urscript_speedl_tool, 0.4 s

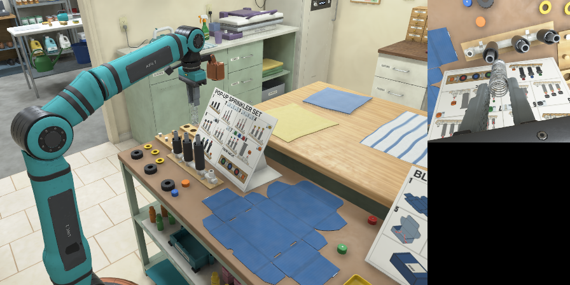R -95 473 1155, 0 100 1, -61 -1 79, 25. Base. Camera 793, -2 49 87, 100 4 0

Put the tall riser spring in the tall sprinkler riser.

speedl(in_tool([0.003, -0.017, 0.039, 0.00, 0.00, 0.00]), a=5)
rq_move(220)
set_base([0.000, 0.000, 0.000])
